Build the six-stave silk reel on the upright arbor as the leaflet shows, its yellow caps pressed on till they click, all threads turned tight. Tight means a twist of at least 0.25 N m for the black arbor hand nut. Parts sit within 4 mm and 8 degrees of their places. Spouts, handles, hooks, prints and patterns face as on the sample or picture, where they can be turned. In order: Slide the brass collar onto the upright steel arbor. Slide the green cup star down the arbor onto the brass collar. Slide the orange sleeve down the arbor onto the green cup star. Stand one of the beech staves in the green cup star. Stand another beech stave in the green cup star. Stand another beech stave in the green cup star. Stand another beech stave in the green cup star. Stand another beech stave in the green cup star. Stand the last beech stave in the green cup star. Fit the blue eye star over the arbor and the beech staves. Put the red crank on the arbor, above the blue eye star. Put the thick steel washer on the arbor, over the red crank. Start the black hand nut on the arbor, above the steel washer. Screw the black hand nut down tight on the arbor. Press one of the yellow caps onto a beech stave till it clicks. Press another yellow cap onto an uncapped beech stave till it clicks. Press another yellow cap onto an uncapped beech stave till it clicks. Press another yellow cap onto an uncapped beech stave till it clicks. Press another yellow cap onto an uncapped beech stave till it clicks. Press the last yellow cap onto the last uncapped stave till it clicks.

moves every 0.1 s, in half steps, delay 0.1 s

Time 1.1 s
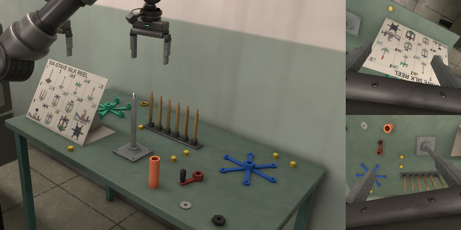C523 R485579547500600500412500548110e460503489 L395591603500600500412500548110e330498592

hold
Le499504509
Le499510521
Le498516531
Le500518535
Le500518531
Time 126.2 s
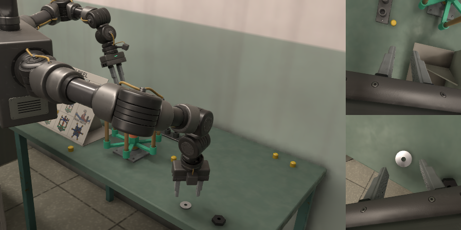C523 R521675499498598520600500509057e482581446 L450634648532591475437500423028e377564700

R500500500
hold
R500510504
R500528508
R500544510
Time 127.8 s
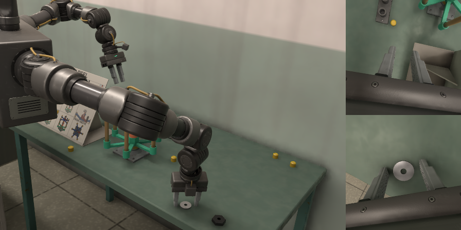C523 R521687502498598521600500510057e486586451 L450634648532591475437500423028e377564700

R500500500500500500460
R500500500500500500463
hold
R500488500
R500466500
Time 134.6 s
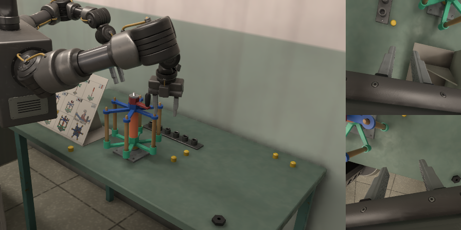C523 R502625541502599513598500481056e491547472 L450634648532591475437500423028e377564701

R566554411494518500500
R566556411494518500500
R564558411494518500500e492536466
R564560413494518502500
R564562415494516500500
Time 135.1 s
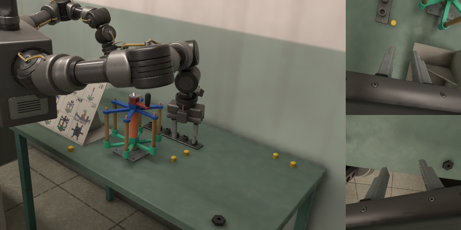C523 R518639519502600507594501466056e489559461 L450634648532591475437500423028e377564701

R562564417494516500500
R562566417496516500500
R562568419496516502500
R560570419496516502500
R560572423496516500500
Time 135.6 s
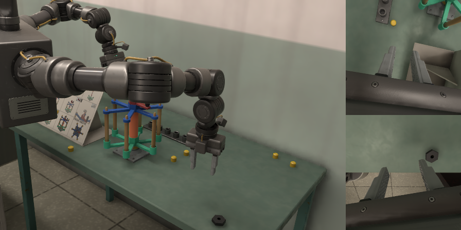C523 R533654498501600503589501454056e489567457 L450634648532591475437500423028e377564700

R557574427496516500500e515546515
R547570442496512500500e517552519
R530564463498508500500e513552515
R517546485
R506522494
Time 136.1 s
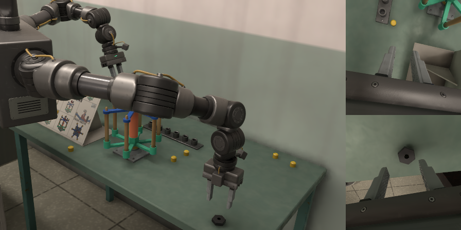C523 R545672482499600500583501444056e493578461 L450634648532591475437500423028e377564700

R502504500
hold
hold
R500520502
R500538502500498500500
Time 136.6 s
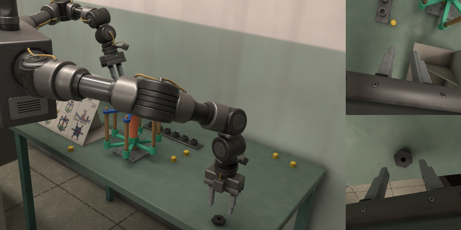C523 R546675481500600500583500444056e493580462 L450634648532591475437500423028e377564700

R498552502
R500550502500498500500
R500542500
R500530500
R500516500
